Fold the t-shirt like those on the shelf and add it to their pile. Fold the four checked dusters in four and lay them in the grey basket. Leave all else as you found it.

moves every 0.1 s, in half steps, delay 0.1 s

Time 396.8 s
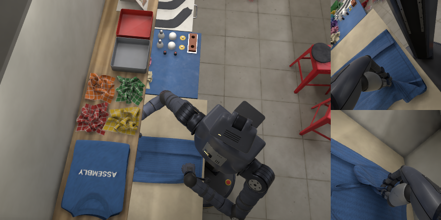C567 R439932352496599486477485404000t515543621i522557625m504558624r487553622l472555610e506885430 L543935324499599484491484402000t514459626i522449626m504449627r487453622l472451609e602901266

R503520535 L502516518
R504520531502502501500 L501514515497500501500e502508518
R504516527 L500512513497500501500
R503512522502502501500 L501510509497500501500
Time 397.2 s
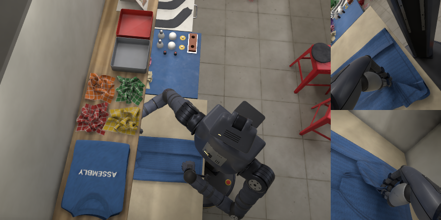C567 R440936359496599486474486404000t515543621i522557625m504558624r487553622l472555610e510885433 L544939328498598481490481402000t514459626i522449626m504449627r487453622l472451609e601902269

R502510518 L502508507497500501500
hold
R501502503
L500500500
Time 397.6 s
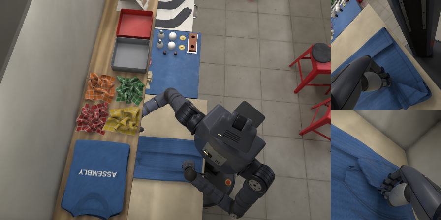C567 R440939363496599487473486405000t515543621i522557625m504558624r487553622l472555610e513885434 L544941329498598480490480403000t514459626i522449626m504449627r487453622l472451609e601903271

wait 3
R501502504 L500502500
R501504511 L501504503
R501506515 L501506504
R501506515 L501506504
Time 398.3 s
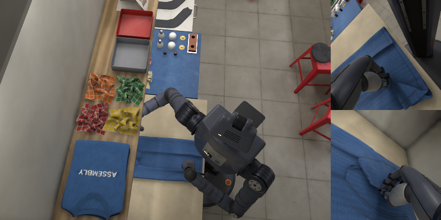C567 R440939365496599487473486405000t515543621i522557625m504558624r487553622l472555610e513885434 L544941330498598480490480403000t514459626i522449626m504449627r487453622l472451609e601903271

R502504511 L501504504
R501504509i498489496 L501502504
Rt501505498i499494498m501500500r500504500l500504500 Lt503482494i498507497m501503497r500495500l499495501
Rt500491502i499505500m500507501r500511500l500509500 Lt502502498i499492500m500490499r500489500l499487501
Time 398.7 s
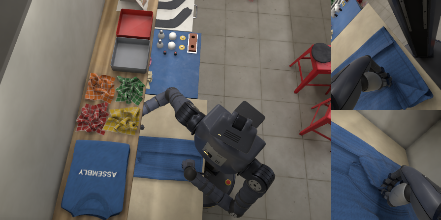C567 R441940367496599487474486405000t515543621i521557625m504558624r487553622l472555610e514884434 L544942331498598480490480403000t514459626i522449626m504449627r487453622l472451609e601903272

Rt500482503i500512500m500512501r500517500l500513500 Lt501516499i499484501m500486500r500480501l499480501
Rt500480503i500514500m500512501r500513500 Lt502520499i499482499m500483499r500486500l501482499
Ri500510500m500507500l501509500 Lt501518499i500485499r501491499
Rt500494500i500503500m500502500 Lt500508499i500494499r500494499
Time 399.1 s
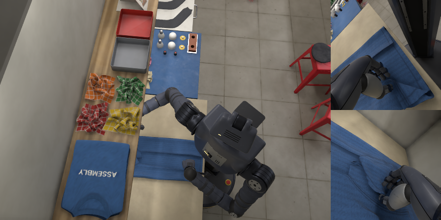C567 R441940367496599487474486405027t515527624i521569625m504569625r487569622l472568610e514884434 L544942331498598480490480403024t515473625i521433626m504434626r487435622l471431610e602903272

Rr500501500 Lt500502500m500498500r500495500
hold
Lt500499500
Lt500499500
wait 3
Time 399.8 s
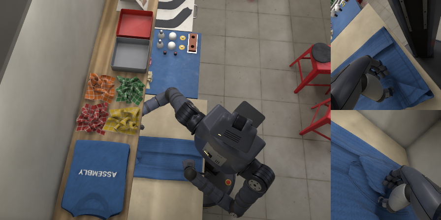C567 R441940367496599487474486405031t515523624i521570625m504570625r487570622l473572610e514884434 L544942331498598480490480403032t515476624i521430625m504430626r487430622l472428609e601903272

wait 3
R502494501498502499500 L501494498
R502488501 L501488496503502499500
R503482503 L500480494504502499500
R505476504 L499474491506502500500
R505470504500502500500 L499472489509502499500
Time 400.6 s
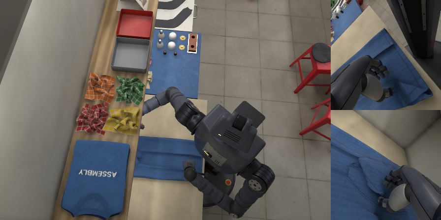C567 R441938368496599486473486405031t515523624i521570625m504570625r487570622l473572610e515884435 L544939330498598482490481402032t515476624i521430625m504430626r487430622l472428609e601903271

R506468506500504500500 L502472488511502498500
R508472507 L501476485511504499500
R510476508500504500500 L501480485511504499500
R515478511500508500500 L502488482511506498500
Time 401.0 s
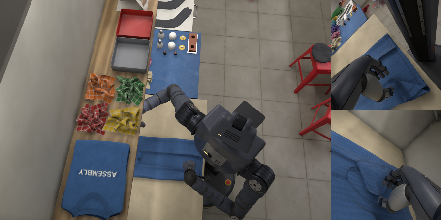C567 R442932369496599486471486405031t515523624i521570625m504570625r487570622l473572610e517881438 L544934328498599489487489401032t515476624i521430625m504430626r487430622l472428609e602902268

R523480519500510500500 L504494476514510496500
R535482527500514500500 L506496470516514497500
R544484532500516500500 L507498467516516497500
R548484533500518500500 L508498465516518495500
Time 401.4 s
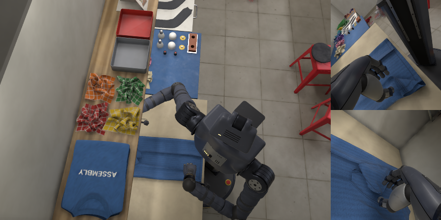C567 R448927373495599487463486408031t515523624i521570625m504570625r487570622l473572610e525880441 L545932323500600500480500402032t515476624i521430625m504430626r487430622l472428609e603900263

R546486533500518500500 L507498467516518495500
R539490528501516498500 L505500472512516496500
R528492522501512498500 L503500478510512497500
R515496511500506500500 L502500488505506498500
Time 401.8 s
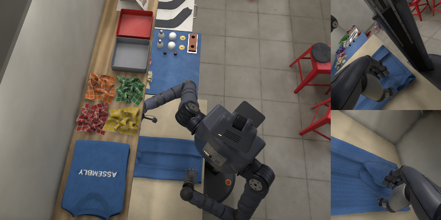C567 R457924380493599488452486414031t515523624i521570625m504570625r487570622l473572610e540877443 L546931316504599511467512406032t515476624i521430625m504430626r487430622l472428609e604898259

R505500504
hold
hold
L496502505503506499500t500507500i500493500m500493500r500492500l500492500
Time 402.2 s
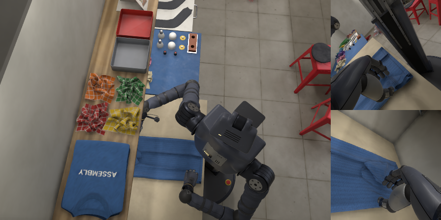C567 R459924382493599488449486415031t515523624i521570625m504570625r487570622l473572610e544876443 L547931315505599513465514407032t515476624i521430625m504430626r487430622l472428609e604897258

L491504508507512498500
L487508508510516497500
L484510509510518495500t500503500
L485510512510520495500e458494507
